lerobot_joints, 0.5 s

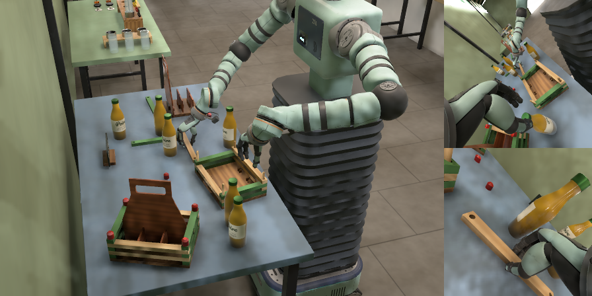R joints 32 31 -58 84 27 -66 83, 477 -143 14, 1 0 -100, 100 1 1, 15, tips 13 24 105, 19 51 106, 3 52 105. L joints 31 83 -40 100 137 -69 -45, 402 349 243, 0 0 -100, -27 96 0, 34, tips 13 -16 105, 18 -62 106, 4 -63 106. Torso joints 376. Base. Camera 802 1418 1019, -24 -81 -54, -96 29 -1
{"right_j1.pos": 31.7, "right_j2.pos": 31.3, "right_j3.pos": -57.8, "right_j4.pos": 84.0, "right_j5.pos": 26.9, "right_j6.pos": -65.8, "right_j7.pos": 83.3, "right_grip.pos": 18, "right_thumb_x.pos": 13.2, "right_thumb_y.pos": 23.7, "right_thumb_z.pos": 104.7, "right_index_x.pos": 18.7, "right_index_y.pos": 50.8, "right_index_z.pos": 106.4, "right_middle_x.pos": 3.2, "right_middle_y.pos": 51.5, "right_middle_z.pos": 105.0, "left_j1.pos": 30.9, "left_j2.pos": 83.5, "left_j3.pos": -39.6, "left_j4.pos": 100.1, "left_j5.pos": 136.9, "left_j6.pos": -69.4, "left_j7.pos": -44.9, "left_grip.pos": 42, "left_thumb_x.pos": 12.5, "left_thumb_y.pos": -15.9, "left_thumb_z.pos": 104.6, "left_index_x.pos": 17.6, "left_index_y.pos": -62.2, "left_index_z.pos": 105.5, "left_middle_x.pos": 3.8, "left_middle_y.pos": -62.8, "left_middle_z.pos": 105.7, "t1.pos": 376.4, "forward.pos": 0.0, "left.pos": 0.0, "turn_left.pos": 0.0}

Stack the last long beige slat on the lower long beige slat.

{"right_j1.pos": 32.0, "right_j2.pos": 33.5, "right_j3.pos": -56.1, "right_j4.pos": 90.5, "right_j5.pos": 31.1, "right_j6.pos": -72.0, "right_j7.pos": 83.9, "right_grip.pos": 0, "right_thumb_x.pos": 14.9, "right_thumb_y.pos": 41.6, "right_thumb_z.pos": 98.6, "right_index_x.pos": 17.6, "right_index_y.pos": 40.0, "right_index_z.pos": 103.0, "right_middle_x.pos": 3.5, "right_middle_y.pos": 46.4, "right_middle_z.pos": 102.8, "left_j1.pos": 30.8, "left_j2.pos": 83.5, "left_j3.pos": -39.6, "left_j4.pos": 100.1, "left_j5.pos": 136.9, "left_j6.pos": -69.3, "left_j7.pos": -44.9, "left_grip.pos": 43, "left_thumb_x.pos": 12.4, "left_thumb_y.pos": -16.0, "left_thumb_z.pos": 104.6, "left_index_x.pos": 17.6, "left_index_y.pos": -62.1, "left_index_z.pos": 105.5, "left_middle_x.pos": 3.8, "left_middle_y.pos": -62.9, "left_middle_z.pos": 105.7, "t1.pos": 376.7, "forward.pos": 0.0, "left.pos": 0.0, "turn_left.pos": 0.0}
